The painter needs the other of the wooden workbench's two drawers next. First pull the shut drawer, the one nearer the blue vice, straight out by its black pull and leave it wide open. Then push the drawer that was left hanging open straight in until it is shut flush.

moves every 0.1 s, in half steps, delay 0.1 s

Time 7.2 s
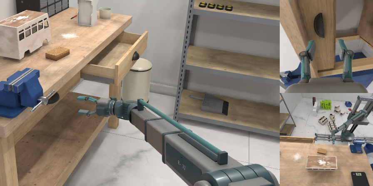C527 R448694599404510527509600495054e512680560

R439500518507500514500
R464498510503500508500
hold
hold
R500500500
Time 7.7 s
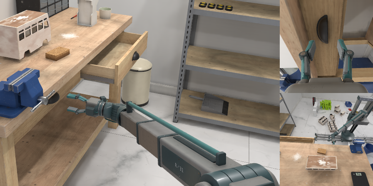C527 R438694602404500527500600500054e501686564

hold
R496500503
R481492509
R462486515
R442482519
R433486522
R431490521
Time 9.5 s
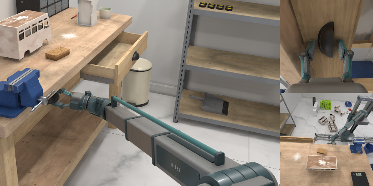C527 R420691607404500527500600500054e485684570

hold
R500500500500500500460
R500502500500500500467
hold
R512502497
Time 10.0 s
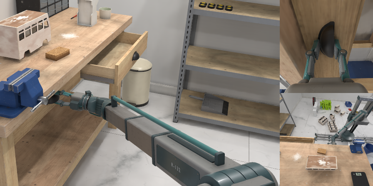C527 R420691607404500527500600500032e485684570

R530502492
R561502482
R597502472
R628502463
R646502458
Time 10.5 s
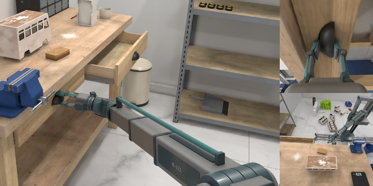C527 R428691605404500527500600500032e490684568

R655502456
R660502455
R660502455
R660502455
R660502455
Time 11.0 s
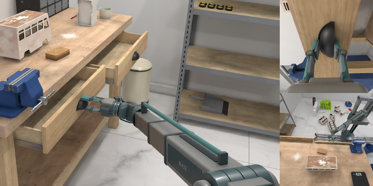C527 R457691597404500527500600500032e516683560

R660502455
R660502455500502500500
R660502455
R655502457
R645502459
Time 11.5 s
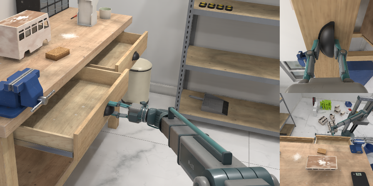C527 R487691588404500527500600500032e542683551

R627502464
R607502470
R579502477
R556502484
R535502492
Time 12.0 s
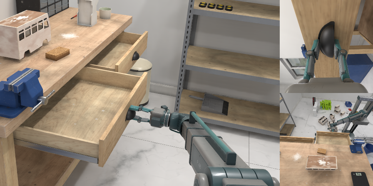C527 R508691582404500527500600500032e562683544

hold
R512502497
hold
hold
R507502499500502500521
hold
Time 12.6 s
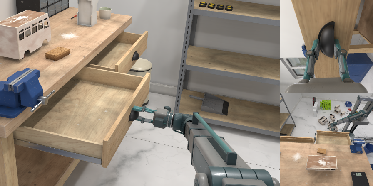C527 R510691582404500527500600500032e565682543

hold
hold
hold
hold
R505500498
R526500492
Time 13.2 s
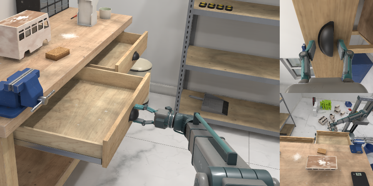C527 R511691582404500528500600500053e565683542

R553502491502498496500
R583504508511494481500
R601508534523488464500
R597512572533482449500
R583516601539478441500
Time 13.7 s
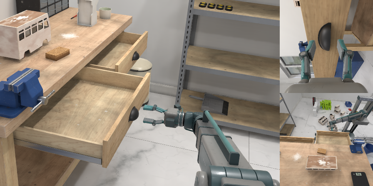C527 R524691583403508525510599507053e575680544

R567518622540476437500
R557518633541476435500
R553518637541478435500
R549518636540478437500
R544516620537480444500
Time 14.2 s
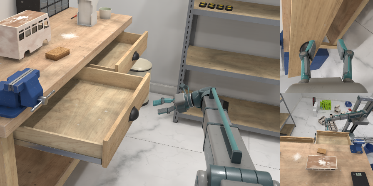C527 R537695607411543517546580537053e584667571

R536512598530484454500
R522508561521490470500
R512502532
hold
hold
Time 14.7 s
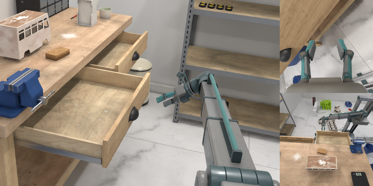C527 R542697623423561518559560554053e584659588

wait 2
B500498500
B500492500
B500484500
B500475500
R499502502 B499466500
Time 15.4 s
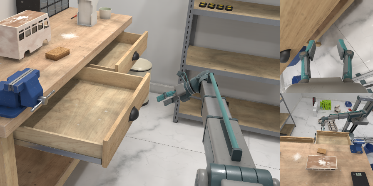C527 R543697626423561518560559554053e584659591

B499459500
B500452501
B500446501
B499440501
B498435500
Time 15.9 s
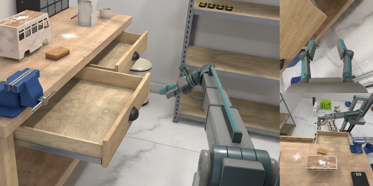C527 R548697646423561518560559554053e589659612

B499431500
B499428500
B499425501
B499424501
B499424501
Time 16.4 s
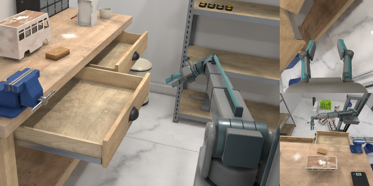C527 R558697680423561518559559554053e599659646

B498425500
B498427500
B499429500
B499433501
B499437501
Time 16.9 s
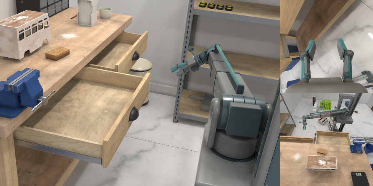C527 R568697717423561518559559554053e609659682

B499443500
B499449500
B499456500
B499463501
B500470500
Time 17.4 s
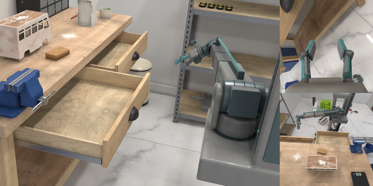C527 R575697744423561518559559555053e617659710

B500478500
B499487500
hold
hold
hold
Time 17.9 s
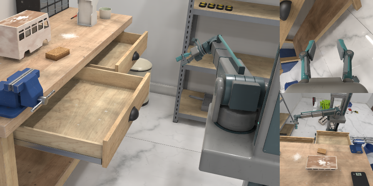C527 R578697754423561517559559555053e619659719

hold
hold
hold
R476504509507496494460
R449506520516492490460
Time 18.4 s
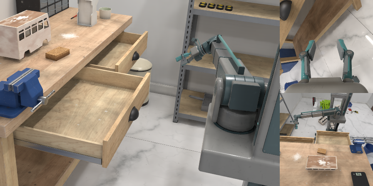C527 R578697754423561518559559555053e619659719

R411510533526488483460
R389514543534486481500
R373514548537484478460
R368514550540482477467
R364512548541482475500
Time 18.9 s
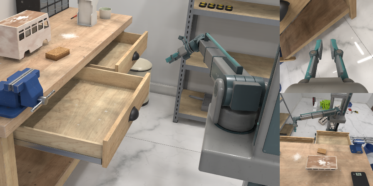C527 R559699761428566523560541569012e603659722

R363508546542482476500
R365506542540482477500
R370502540539484479500
R384500536531486481500
R397500531525490485500
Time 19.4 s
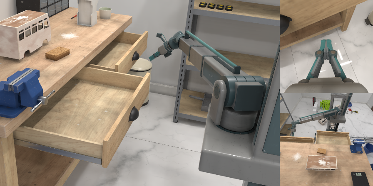C527 R533701770436569533554510583000e575658726

R413500525517494492500
R423500523
R419500521507498503500
R410502526506500507500
R384502534506500512500
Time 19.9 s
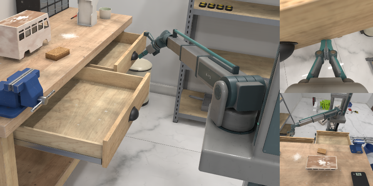C527 R517701774437568537551500586000e559659728

R369502538507500512500
R361502540507500512500
R357502541507500512500
R362502539507500514500
R373502535506500512500
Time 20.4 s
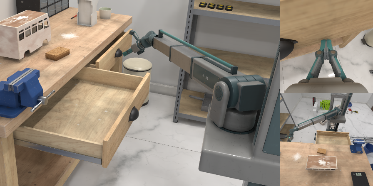C527 R492701781433562541551499586000e540662734

R393502529505500509500
R416502524
R436500518
R454500513
R472500509
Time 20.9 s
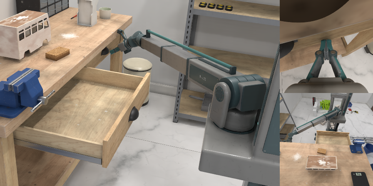C527 R473702787430557542551500586000e522665739

hold
hold
R517500497499500502540
R545498488500500500540
R584496478498500499540
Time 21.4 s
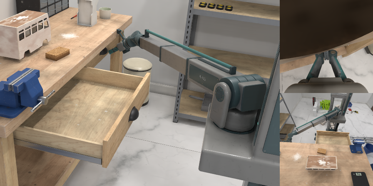C527 R472702787430558542551500586000e521665740

R615492468497500496540
R625484464494500493540
R623478465494500490540
R605474470494500490540
R584478476494500490540
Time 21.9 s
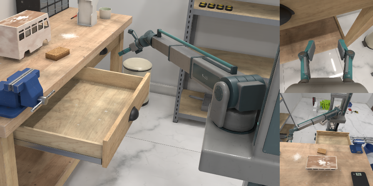C527 R493699781432561540551500586063e538662735

R553486485
R528492491
hold
hold
hold
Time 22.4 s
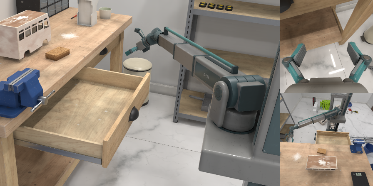C527 R502697778434564539551500586096e546657732

hold
hold
hold
hold
hold
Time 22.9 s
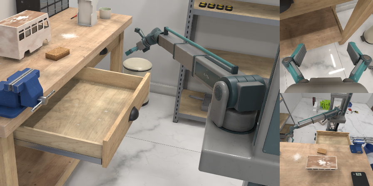C527 R502696778434564539551500586096e546657732

hold
hold
hold
hold
hold
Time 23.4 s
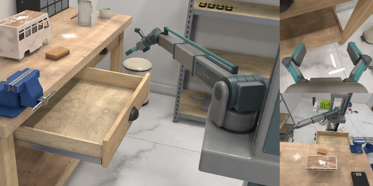C527 R502696778434564539551500586096e546657732

done
